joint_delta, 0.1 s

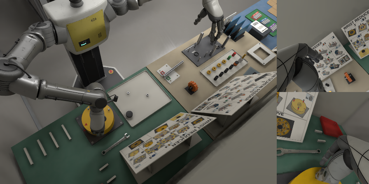R joints 111 58 -115 107 -107 71 -68, 611 -232 84, 0 0 -100, 78 -62 0, 9, tips 15 31 135, 17 65 136, 7 47 80, -11 44 71. L joints 80 83 -34 110 88 -97 45, 591 381 405, 0 0 -100, -100 0 0, 104, tips 9 10 133, 25 -112 135, 7 -113 135, -11 -113 131. Torso joints 646. Base. Camera 915 -278 1025, -35 31 -88, 60 80 4

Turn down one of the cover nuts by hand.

R505497503526496513528495t501506499i500500500r500500500 L501501501502501499502500 B500500500
